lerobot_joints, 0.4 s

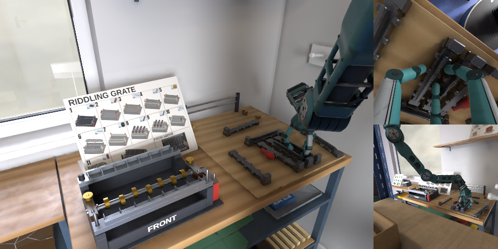R joints 22 26 58 -33 -59 -121, 508 -232 31, 0 0 -100, -34 94 0, 44, tips 0 -32 152, 25 15 151, -26 15 152. Torso joints 780. Base. Camera -205 324 562, 87 -15 -46, -18 -98 -1
{"j1.pos": 22.5, "j2.pos": 26.0, "j3.pos": 58.2, "j4.pos": -33.3, "j5.pos": -59.4, "j6.pos": -121.3, "grip.pos": 30, "thumb_x.pos": 0.0, "thumb_y.pos": -31.7, "thumb_z.pos": 152.3, "index_x.pos": 25.4, "index_y.pos": 14.7, "index_z.pos": 151.3, "middle_x.pos": -25.6, "middle_y.pos": 14.8, "middle_z.pos": 151.5, "t1.pos": 780.2, "forward.pos": 0.0, "left.pos": 0.0, "turn_left.pos": 0.0}

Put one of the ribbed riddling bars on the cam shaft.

{"j1.pos": 22.9, "j2.pos": 27.1, "j3.pos": 54.9, "j4.pos": -34.0, "j5.pos": -57.4, "j6.pos": -120.2, "grip.pos": 34, "thumb_x.pos": 0.0, "thumb_y.pos": -31.4, "thumb_z.pos": 152.0, "index_x.pos": 29.2, "index_y.pos": 16.5, "index_z.pos": 152.5, "middle_x.pos": -30.2, "middle_y.pos": 17.6, "middle_z.pos": 152.6, "t1.pos": 779.9, "forward.pos": 0.0, "left.pos": 0.0, "turn_left.pos": 0.0}
